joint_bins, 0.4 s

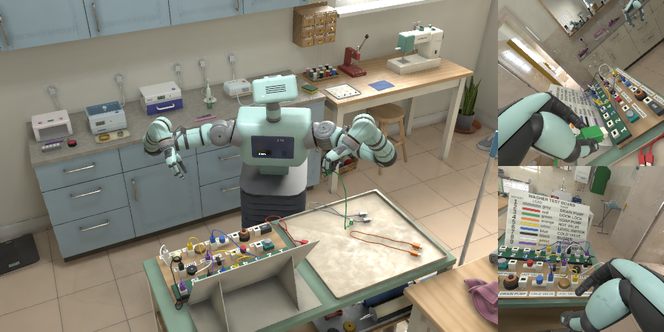R joints 26 79 29 117 131 -104 79, 434 -330 245, -1 50 -86, 100 0 -1, 16, tips 13 19 105, 13 59 106, 6 37 62. L joints 83 70 -18 93 140 -111 36, 511 226 330, 3 -17 -99, -63 76 -15, 5, tips 14 -28 105, 13 -53 106, 6 -38 53. Torso joints 185. Base. Camera 1986 127 1320, -83 -11 -55, -11 99 -2

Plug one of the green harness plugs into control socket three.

128 128 128 127 128 128 127 51 128 128 128 128 128 128 128 128 128 129 128 127 128 128 128 128 0 128 128 128 128 128 128 128 128 128 128 128 128 128
